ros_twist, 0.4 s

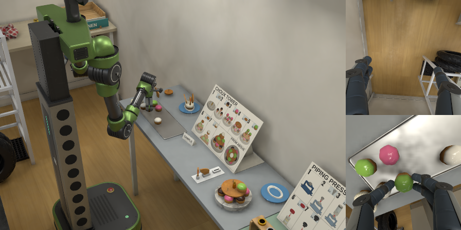R 431 79 50, 0 0 -100, -39 -92 0, 35, tips 0 -27 145, 12 25 146, -12 26 146. L 181 760 57, 0 0 -100, -100 0 0, 126, tips 0 75 145, 12 -74 147, -12 -74 147. Base. Camera -483 -1918 1444, 39 73 -55, 88 -48 -1

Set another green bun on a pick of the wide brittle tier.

right_twist: {linear: {x: -0.003, y: -0.203, z: 0.077}, angular: {x: 0.01, y: -0.01, z: -0.41}}
right_gripper: {position: 0.020}
right_thumb: {thumb_x: 0.000, thumb_y: 0.000, thumb_z: 0.000}
right_index: {index_x: 0.000, index_y: 0.000, index_z: 0.000}
right_middle: {middle_x: 0.000, middle_y: 0.000, middle_z: 0.000}
left_twist: {linear: {x: 0.000, y: 0.000, z: 0.000}, angular: {x: 0.00, y: 0.00, z: 0.00}}
left_gripper: {position: 0.126}
left_thumb: {thumb_x: 0.000, thumb_y: 0.000, thumb_z: 0.000}
left_index: {index_x: 0.000, index_y: 0.000, index_z: 0.000}
left_middle: {middle_x: 0.000, middle_y: 0.000, middle_z: 0.000}
cmd_vel: {linear: {x: 0.000, y: 0.000}, angular: {z: 0.000}}
